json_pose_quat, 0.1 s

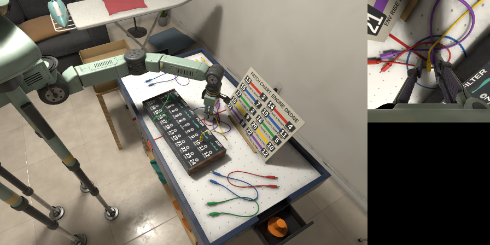R 711 -459 788, 0 -1 -100, -96 -28 1, 26. Base. Camera 54 -855 1660, 47 41 -78, 66 -75 0
{"arm": {"position": [0.711, -0.459, 0.788], "rotation": [0.004, 0.801, -0.599, 0.000], "gripper": 0.026}, "base": [0.000, 0.000, 0.000]}

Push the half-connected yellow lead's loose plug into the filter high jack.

{"arm": {"position": [0.712, -0.458, 0.782], "rotation": [0.003, 0.801, -0.599, 0.001]}}
